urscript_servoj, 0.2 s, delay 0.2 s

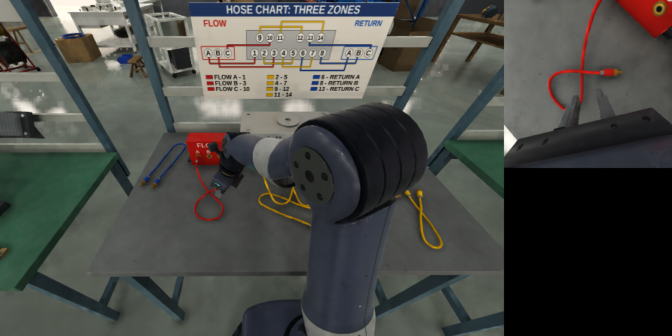R joints -27 25 92 15 49 -45, 462 253 64, 15 30 -94, 89 -46 0, 32. Torso joints 405. Base. Head 0 44. Camera 23 154 585, 72 0 -69, 0 -100 0
servoj([-0.4681, 0.4323, 1.6033, 0.2670, 0.8482, -0.7792])
rq_move(181)
set_torso([0.405])
set_base([0.000, 0.000, 0.0000])
set_head([-0.0019, 0.7616])

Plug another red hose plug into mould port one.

servoj([-0.5334, 0.3921, 1.6705, 0.0095, 0.6834, -0.0258])
set_base([0.000, 0.000, 0.0001])
set_head([-0.0037, 0.7625])
